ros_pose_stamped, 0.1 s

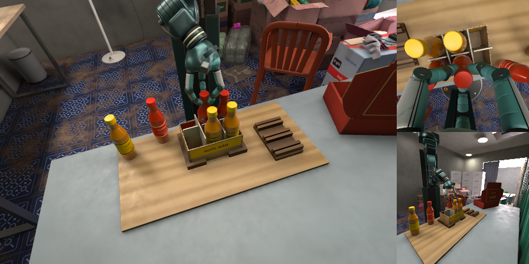R 437 83 1000, 26 2 -97, -32 -94 -11, 19, tips 0 -17 151, 15 9 151, -16 9 151. Base. Camera 913 137 1398, -65 -12 -75, -8 99 -8
pose: {position: {x: 0.4370, y: 0.0825, z: 0.9998}, orientation: {x: -0.977, y: 0.169, z: -0.125, w: 0.033}}
gripper: {position: 0.0192}
thumb: {thumb_x: 0.0000, thumb_y: -0.0174, thumb_z: 0.1508}
index: {index_x: 0.0152, index_y: 0.0088, index_z: 0.1513}
middle: {middle_x: -0.0162, middle_y: 0.0093, middle_z: 0.1514}
base: {forward: 0.0000, left: 0.0000, turn_left: 0.000}

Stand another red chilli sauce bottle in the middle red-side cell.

pose: {position: {x: 0.4364, y: 0.0826, z: 0.9858}, orientation: {x: -0.977, y: 0.169, z: -0.127, w: 0.033}}
gripper: {position: 0.0059}
thumb: {thumb_x: 0.0000, thumb_y: -0.0160, thumb_z: 0.1499}
index: {index_x: 0.0127, index_y: 0.0073, index_z: 0.1498}
middle: {middle_x: -0.0132, middle_y: 0.0073, middle_z: 0.1499}
base: {forward: -0.0002, left: 0.0000, turn_left: 0.000}
